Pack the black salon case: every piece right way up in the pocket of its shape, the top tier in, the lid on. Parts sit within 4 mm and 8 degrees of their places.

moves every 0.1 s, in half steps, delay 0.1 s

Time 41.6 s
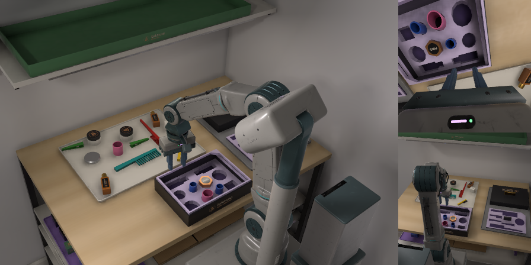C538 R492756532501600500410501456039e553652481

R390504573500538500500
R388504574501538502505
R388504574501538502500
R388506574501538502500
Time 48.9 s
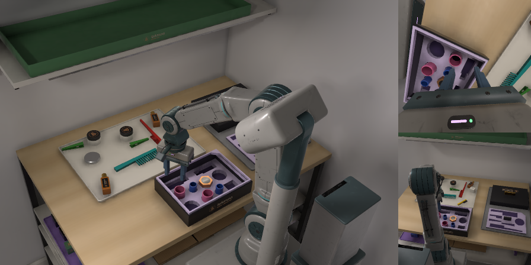C538 R493757521501600500407501538046e555651477

R426504605500504500504
R427504602
R425504603500502500504
R425504603501502502500
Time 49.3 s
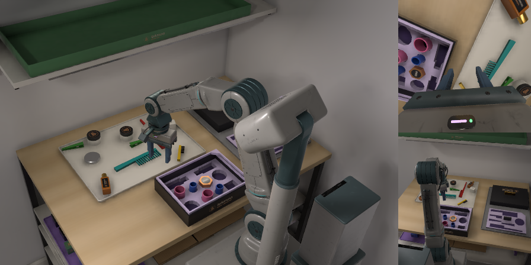C538 R478757542501600499408501540057e539656490

R427502602501502502505
R427502602501502502500
R427502602
R427504602501504502500
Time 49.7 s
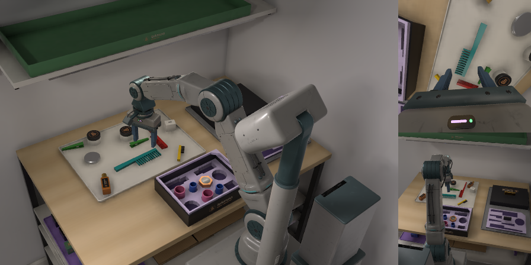C538 R463758562501600499409501541062e525667505

R427504602
R430510595
R438516584
R454524561502502499500
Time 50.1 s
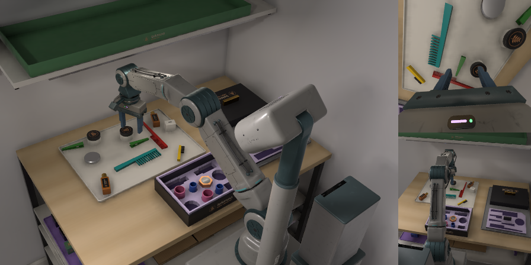C538 R449759582500600499410501543062e512684519

R471528538
R485522518
R495510507501500502500
hold
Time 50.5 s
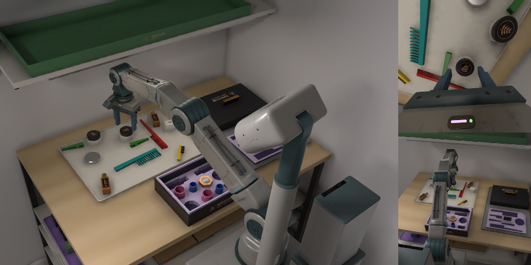C538 R443764589501600499410501544062e505699527

hold
R500512500
R500524500
R501534502
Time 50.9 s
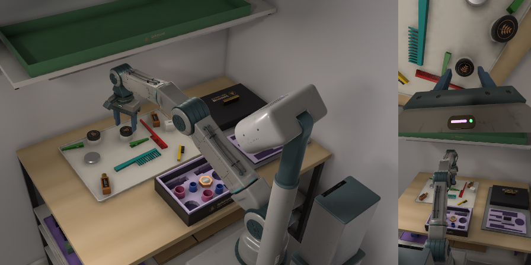C538 R443765589500600499410501544062e505699527

R501534502
R501528502
R500518500500500500460
R500506500500500500460
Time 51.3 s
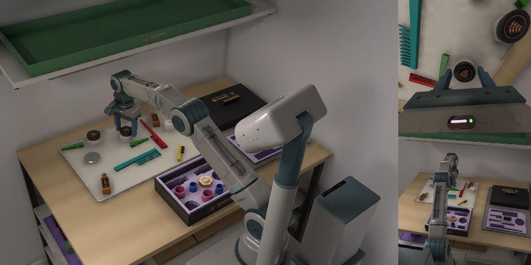C538 R444771589500600499410501544062e505700528

R500502500500500500460
R500502500501500502490
R502496499501500502490
R505476497500500500490
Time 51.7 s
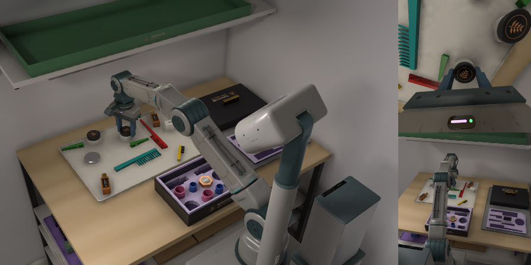C538 R444772589500600500410500543049e505700528

R514452492
R547440473
R584446454500498500500e571388455
R610460439
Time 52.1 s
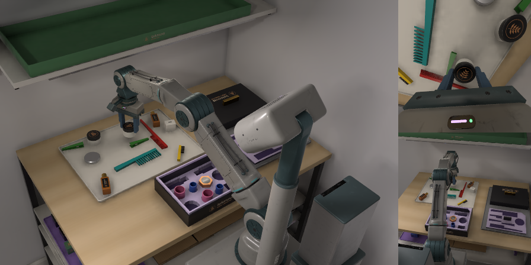C538 R449764586500600500410500543049e508693525

R619472434
R618482432497498499500
R620482431497496499500
R618482432
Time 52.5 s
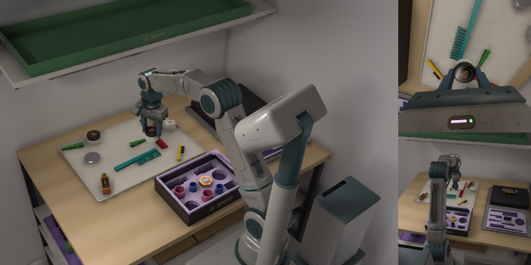C538 R473758573500600500409500542049e526670513

R618480432499498498500
R618480432499498498500
R619482434
R619482434499498498500
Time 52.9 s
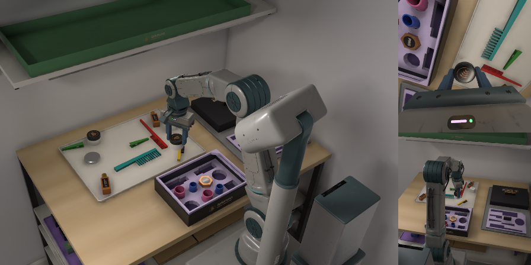C538 R496754559500600500408500540049e542658498

R619484434499496498500
R617494435
R608512440
R588542452
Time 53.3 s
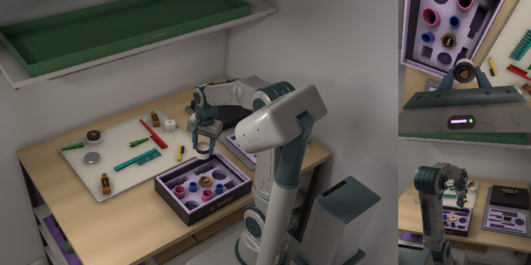C538 R520753546500600500408500538049e558652482

R565564465500498500500
R542564476
R526546485
R512524493
